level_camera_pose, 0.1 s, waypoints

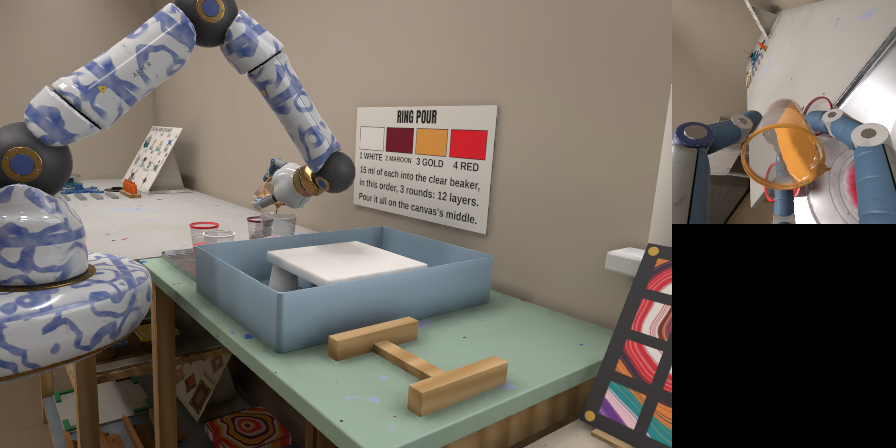R -138 145 1116, -55 27 79, 15 96 -22, 45, tips 0 -31 147, 27 16 146, -25 15 146. Base. Camera 290, 1 18 98, 100 -4 0
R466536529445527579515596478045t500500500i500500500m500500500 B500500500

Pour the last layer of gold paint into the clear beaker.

R465537530451553569531585457030t500509497i488493496m509494497
